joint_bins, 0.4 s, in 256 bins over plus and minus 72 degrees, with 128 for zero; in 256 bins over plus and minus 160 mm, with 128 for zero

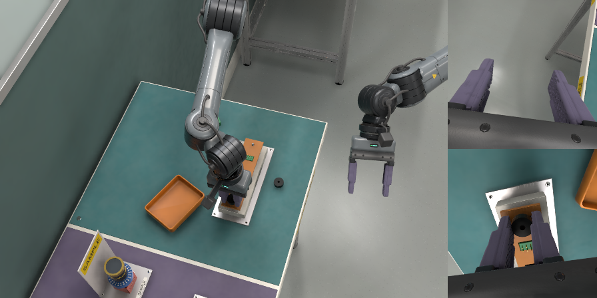R joints 56 6 -9 26 -54 -77 -115, 658 -235 75, 0 -1 -100, -20 -98 1, 24. L joints 36 26 -62 93 0 -65 -115, 622 87 124, 75 1 -66, 1 -100 0, 68. Torso joints 550. Base. Camera 1259 -64 1302, -51 -15 -85, -15 99 -8

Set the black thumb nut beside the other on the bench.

133 129 120 121 121 136 82 39 128 128 128 128 128 128 128 184 128 128 128 128
